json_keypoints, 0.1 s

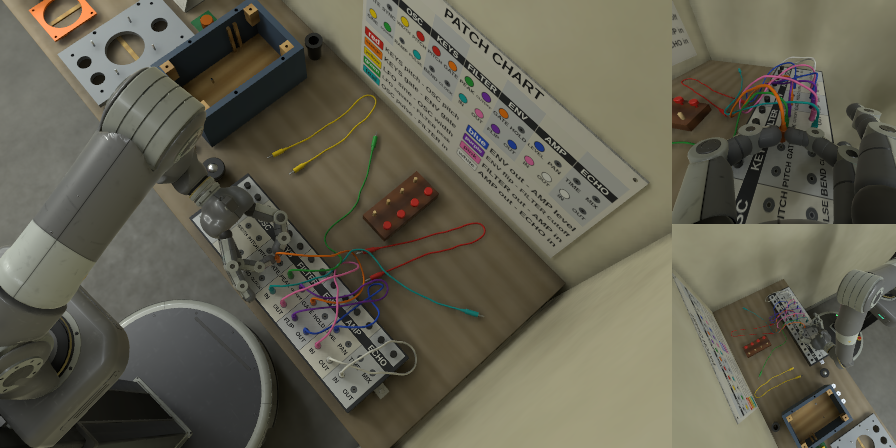R 440 -126 94, 2 -93 -36, -100 -2 0, 3, tips 0 -15 158, 30 91 178, 0 11 161, -30 91 178. Base. Camera 311 -425 1184, 23 22 -95, 66 -75 -2
{"arm": {"points": [438.0, -13.9, 137.2, 451.4, -125.5, 93.7, 428.6, -125.8, 93.7], "thumb": [0.0, -15.3, 158.4], "index": [30.3, 90.8, 177.5], "middle": [0.0, 10.8, 161.3], "ring": [-30.3, 91.4, 177.6]}, "base": [0.0, 0.0, 0.000]}

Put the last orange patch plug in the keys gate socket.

{"arm": {"points": [437.8, -14.3, 128.6, 450.7, -125.8, 85.1, 430.1, -126.3, 85.2], "thumb": [0.0, -6.3, 152.4], "index": [30.3, 93.5, 176.5], "middle": [0.0, -4.2, 152.3], "ring": [-30.3, 92.7, 177.1]}}
